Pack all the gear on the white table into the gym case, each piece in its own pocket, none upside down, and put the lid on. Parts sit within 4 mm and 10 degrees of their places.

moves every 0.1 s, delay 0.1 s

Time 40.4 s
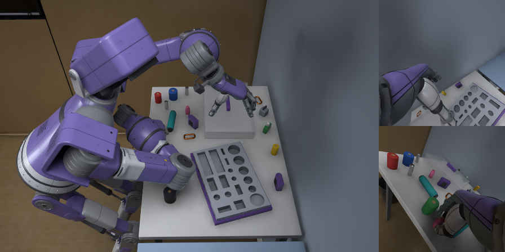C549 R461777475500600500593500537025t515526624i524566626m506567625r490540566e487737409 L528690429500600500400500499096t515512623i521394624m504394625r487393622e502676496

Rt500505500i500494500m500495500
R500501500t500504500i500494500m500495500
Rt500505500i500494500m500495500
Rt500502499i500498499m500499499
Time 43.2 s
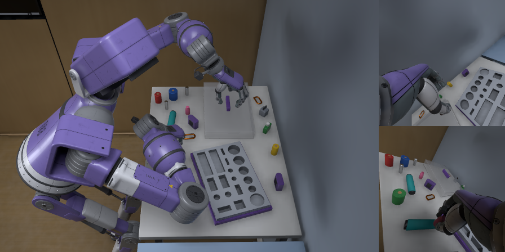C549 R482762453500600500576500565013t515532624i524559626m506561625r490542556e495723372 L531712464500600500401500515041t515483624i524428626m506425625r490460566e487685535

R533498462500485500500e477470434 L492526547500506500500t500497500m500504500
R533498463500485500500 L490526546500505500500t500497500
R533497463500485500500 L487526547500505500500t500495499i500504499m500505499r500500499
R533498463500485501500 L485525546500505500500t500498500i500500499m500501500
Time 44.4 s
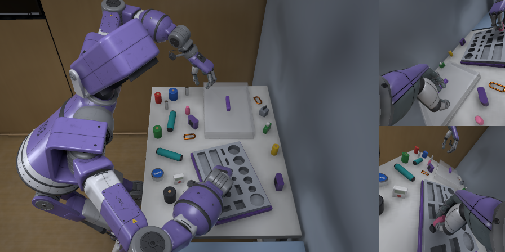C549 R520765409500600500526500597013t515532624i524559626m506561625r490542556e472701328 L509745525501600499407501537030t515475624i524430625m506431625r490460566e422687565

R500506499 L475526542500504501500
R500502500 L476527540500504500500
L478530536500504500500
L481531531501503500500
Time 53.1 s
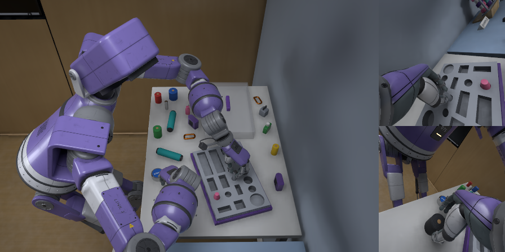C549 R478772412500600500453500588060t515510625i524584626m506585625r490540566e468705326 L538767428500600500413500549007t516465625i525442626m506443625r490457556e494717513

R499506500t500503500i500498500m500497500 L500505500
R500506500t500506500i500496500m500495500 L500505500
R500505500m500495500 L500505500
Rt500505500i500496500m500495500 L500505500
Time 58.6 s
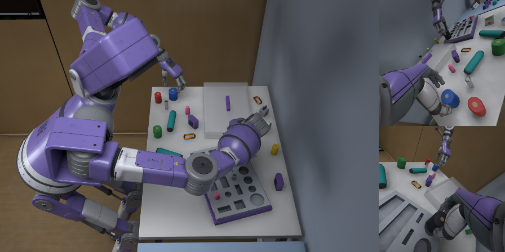C549 R540764462500600500473500596039t515519624i524573626m506573625r489543556e503706385 L478768545500600500413500549055t515488625i524418626m506418625r490459566e396679559

R500503499 L500506500
R500504500 L500506500
R500505500 L500505500
R500506500 L500505500
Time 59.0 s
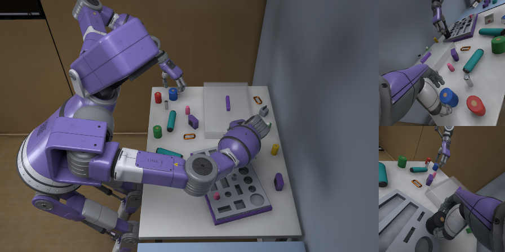C549 R541766461500600500473500596039t515519624i524573626m506573625r489543556e503707385 L478770545500600500413500549055t515488625i524418626m506418625r490459566e397680559

R500506500 L500505500
R500505500 L500505500
R500505500 L500505500t500497500i500501500m500501500
R500505500 L500505500t500493500i500505500m500505500
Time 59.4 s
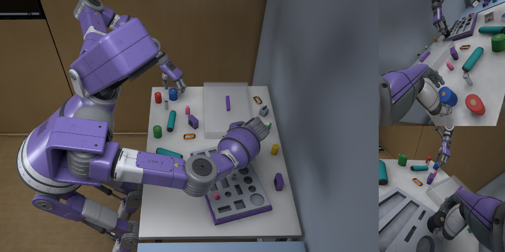C549 R541768461500600500473500596039t515519624i524573626m506573625r489543556e502708385 L478773545500600500413500549055t515488625i524418626m506418625r490459566e399681560

R500506500 L500505500
R500506500 L500504500i500505500m500505500
R500506500t500510499 Lt500496500i500506500m500505500
R500505500t500504499i500497499m500498499 Lt500496500i500506500m500505500
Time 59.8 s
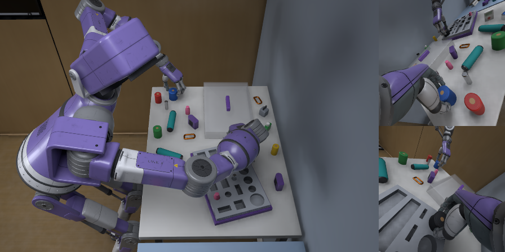C549 R541771461500600500473500596039t515519624i524573626m506573625r489543556e502710386 L478775545500600500413500549043t515482625i524423626m506423625r490459566e399682560

R500505500t500499500i500501500m500501500 Lt500496500i500506500m500505500
R500503501 Lt500496500i500507500m500505500
Rt500499500i500502500m500502500 Lt500500499i500501499m500505500
R500500500t500498500i500502500m500502500 Lt500499499i500503499m500501500
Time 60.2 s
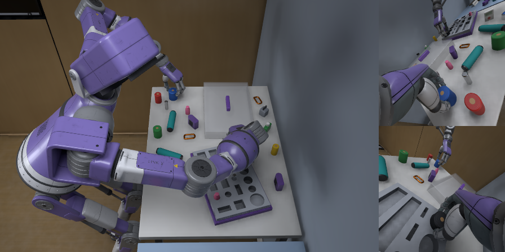C549 R541773461500600500473500596042t515517624i524575626m506574625r489543556e502711386 L478774545500600500413500549036t515480625i524429626m506429625r490459566e400682560

Rt500497500i500504500m500504500 Lt500493499i499504499
Rt500495500i500506500m500506500r500498504 Lt501488498i499506499m500502499r500500497
Rt500497500r500499505 Lt501485498i499507499m500504499
Rr501499505 Lt501487498r500500497
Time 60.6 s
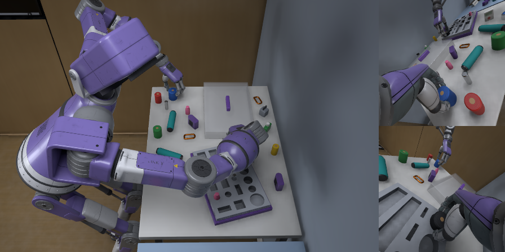C549 R541773461500600500473500596051t515513624i524580625m506579625r489542558e502711386 L478775545500600500413500549035t515479624i524429626m506429625r490459565e400682560

R500497500r501499506 L500497500m500505498r500500497
R500489500 L501488499i499508498
R496481498r500499504 L503479495t501489498r500500497
R486475491e501484476 L511472484e498491498
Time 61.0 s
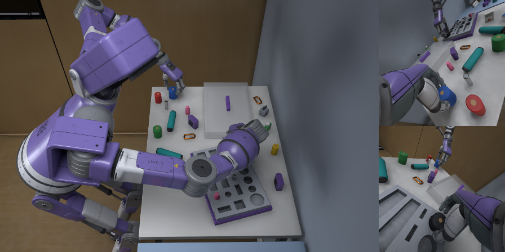C549 R540770461500600500473500596054t515513624i524581625m506581625r490540564e502710386 L478771544500600500413500548034t515478624i524429626m506430625r490459561e399681560

R474475484t500504500i500496500m500496500e499482464 L519471472r500499497
R464482478t500510500i500490500m500490500e494487456 L526480463
R458491475t500503500i500499500m500499500e489492454 L529489458
R455496473t500507499i499497499m500497499r500500499e486493456 L531493455i499507499r500499498
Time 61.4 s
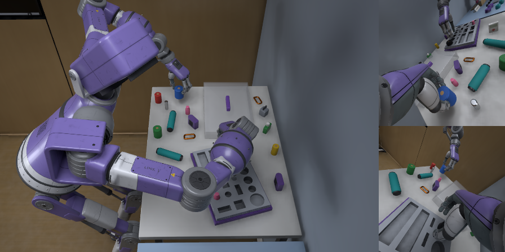C549 R528761454501600500473500596042t515518624i524575626m506575625r490540566e501704371 L487761531499600500413499549034t515478624i524429625m506430625r490458558e402677561

R454497473t500501500i500497500m500497500r500500501 L531494455
R454499473t500503500i500495500 L532494455
R456502474t500502500i500496500m500496500r500500501 L531494457
R455504474500500501500t500504500i500496500m500496500e480497467 L531494456
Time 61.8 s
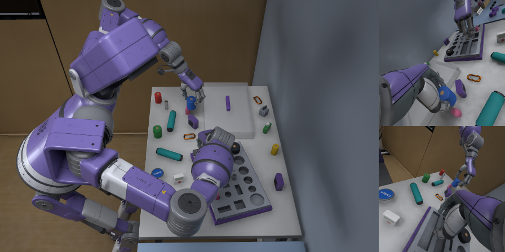C549 R508760442501600500473500596037t515521624i524572625m506572625r490540566e494701353 L501759512499600500413499549034t515478624i524429626m506430625r490458556e420686565

R456506475t500503500i500498500m500498500r500500499e479497470 L530494456
R460510477t500499500i500501500m500499500r500500499 L530494456
R467514481t500499500i500499500m500499500 L531494456
R480516488t500504499i500497499m500497499 L531495456e554519481
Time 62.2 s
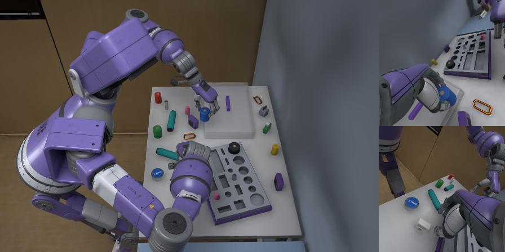C549 R490763432501600500474500596033t515523624i524571625m506570625r490540566e484701339 L514756492499600500413500549034t515478624i524429626m506430625r490458556e443698563

R492513495t500502500i500498500m500499500r500500501 L531494457
R498508498t500503500m500498500r500500501 L530494457
Rt500498501i500502501m500501501 L531494456
R500500500t500499500i500501500m500501500 L530495456
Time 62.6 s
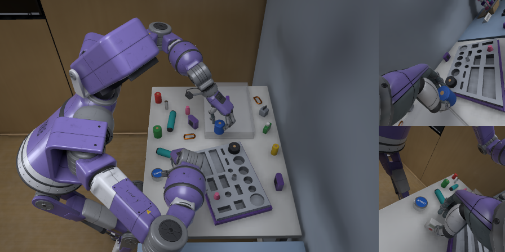C549 R486768429500600500473500596028t515525624i524569625m506568625r490540566e481704336 L528753473499600500413499549034t515478624i524429626m506430625r490458556e466706552

Rt500499500 L530497457
L529504458
L526512462e527508464
L517522476e514509477
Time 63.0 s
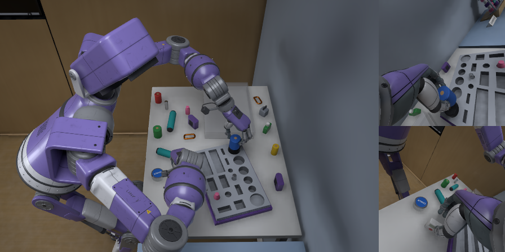C549 R486768429500600500473500596030t515524624i524570625m506569625r490540566e481704336 L541754454499600500413499549034t515478624i524429626m506430625r490458556e484711535

L509526487
L503522496
L500513499
L500506500
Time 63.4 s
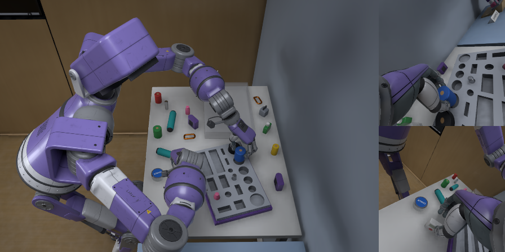C549 R486768429500600500473500596030t515524624i524570625m506569625r490540566e481704336 L545763449499600500413500548034t515478624i524429626m506430625r490458556e488715527

hold
hold
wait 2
R500501500 L500501500
R500503501 L500503500499501501500
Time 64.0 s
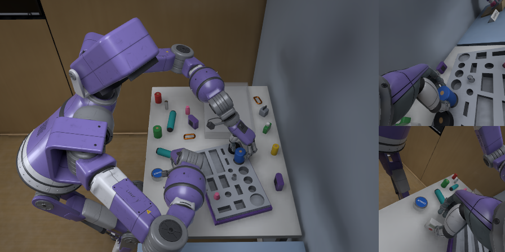C549 R486768429500600500473500596030t515524624i524570625m506569625r490540566e481704336 L545764448500600500413500549034t515478624i524429626m506430625r490458556e488716527

R500505501 L500504500
R500505500 L500504501499500501500
R500505500 L500505500
R500505500 L500505500
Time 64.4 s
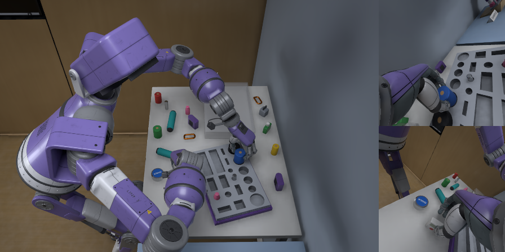C549 R486770430500600500473500596030t515524624i524570625m506569625r490540566e481705337 L545766449498600498413499549034t515478624i524429626m506430625r490458556e487716527

R500505500 L500505500
R500505500 L500505500
R500505500 L499505500
R500505500 L500504500
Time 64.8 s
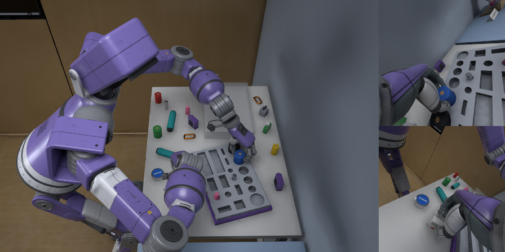C549 R486772430500600500473500596030t515524624i524570625m506569625r490540566e481706337 L545768448498600498413499549034t515478624i524429626m506430625r490458556e487718527

R500506500t500503500i500497500m500497500 L500504500
R500506500t500504500i500496500m500495500 L500505500
R500504500 L500505500
R500502500t500503500i500496500m500495500 L500505500
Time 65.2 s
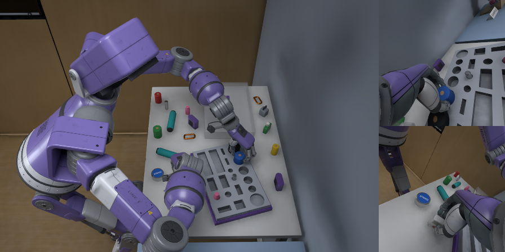C549 R486775430500600500473500596025t515527624i524567625m506566625r490540566e481707337 L545771449498600498413499549034t515478624i524429626m506430625r490458556e487719527

Rt500503500i500496500m500495500 L500505500t501492498i500505499m500503499
Rt500503500i500496500m500495500 L500505500t500498500i500501500m500501500
Rt500503500i500496500m500495500 L500504500t500501500i500499500m500499500
Rt500503500i500496500m500495500 L500503500t500501500i500498500m500498500
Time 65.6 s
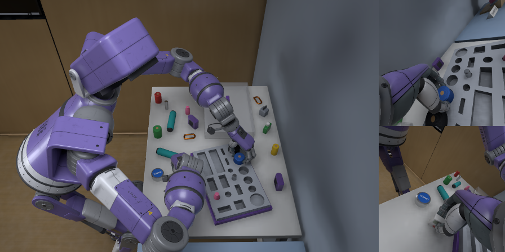C549 R486775430500600500473500596016t515530624i524562625m506560625r490540566e481707337 L545773448498600498413499549035t515480625i524429626m506430625r490458556e486720527

Rt500499500i500496500m500498500 Lt500501500i500498500m500498500
Ri500496500m500501500 Lt500502500i500497500m500497500
Rt500501500i500499500m500499499 Lt500506500i500493500m500494500r500501502
Rt500507499m500497499r500500499 Lt500505500i500494500r500501505
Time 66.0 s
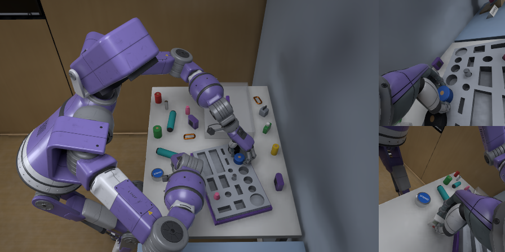C549 R486775430500600500473500596015t515529624i524558625m506559626r490540566e481707337 L545773448498600498413499549040t515482625i524426626m506427625r490458556e486720527

Rt501512497i499498499m500494498r500500497 Lt500503500m500496500r500501505
Rt501513496i499496498m500494497 Li499499500r500501506
Rt501511497i499495498m499493497r500500497 Lr500501505
Ri499494498r500500497 Lr500501504
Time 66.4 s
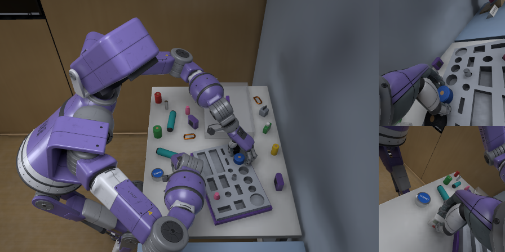C549 R486775430500600500473500596012t515532624i524559625m507558625r490540564e481707337 L545773448498600498413499549049t515486625i524421626m506422625r490459563e486720527

Li500501500
Rt501511497r500500497 L500499500r500500501
R500493500500501500500 L500493500
R502484499500502500500r500501497e501488498 L500485500
